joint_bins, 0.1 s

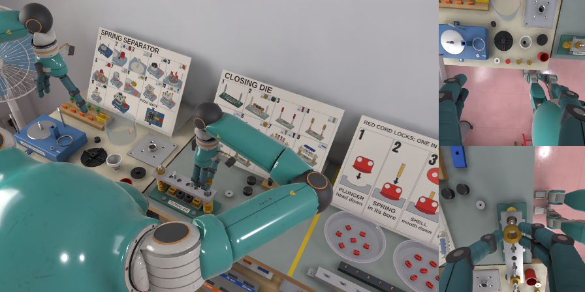R joints 82 50 -60 117 -93 98 84, 384 -100 958, 0 0 -100, -100 1 0, 19, tips 0 -20 145, 12 17 146, -12 17 146. L joints 96 102 -56 126 -60 101 -38, 309 320 1128, 0 0 -100, 0 -100 0, 126, tips 0 75 145, 12 -74 147, -12 -74 147. Torso joints 475. Base. Camera -232 -458 1794, 63 33 -70, 49 -87 3

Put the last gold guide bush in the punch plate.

128 127 127 125 128 129 125 9 128 128 128 128 128 128 128 128 128 128 128 128 128 128 128 128 255 128 128 128 128 128 128 128 128 128 128 128 128 128
